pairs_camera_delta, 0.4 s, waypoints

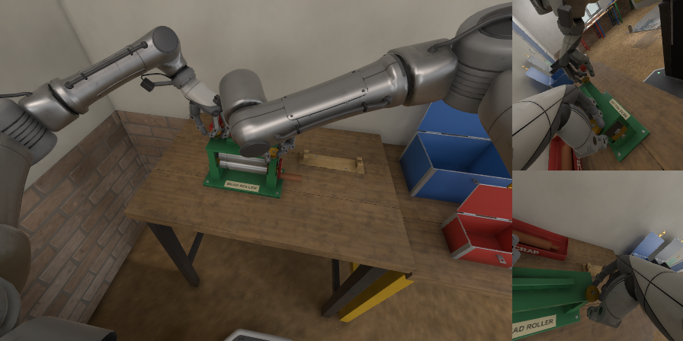R 48 -46 599, 0 69 73, 75 -48 45, 26, tips 15 26 134, 26 81 136, 5 56 126, -11 46 65. L -131 -108 659, -1 68 74, -93 -27 24, 24, tips 15 -27 133, 24 -52 127, 6 -83 136, -11 -77 131. Base. Head 9 47. Camera 572, 0 -68 -74

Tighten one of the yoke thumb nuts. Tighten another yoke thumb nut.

R: position x=+0 y=-7 z=+8 rotation rx=+0.5 ry=-6.3 rz=-6.1 grip=+19 thumb thumb_x=-1 thumb_y=+0 thumb_z=+0 index index_x=-1 index_y=-3 index_z=+0 middle middle_x=+6 middle_y=+44 middle_z=+12 ring ring_x=+0 ring_y=-2 ring_z=+6 | L: position x=+11 y=-4 z=+4 rotation rx=-0.1 ry=-5.5 rz=-6.6 grip=+25 thumb thumb_x=+0 thumb_y=+2 thumb_z=+0 index index_x=-1 index_y=-54 index_z=+8 middle middle_x=+0 middle_y=+3 middle_z=+0 ring ring_x=+0 ring_y=+1 ring_z=+0 | base forward=+0 left=+0 turn_left=-0.1
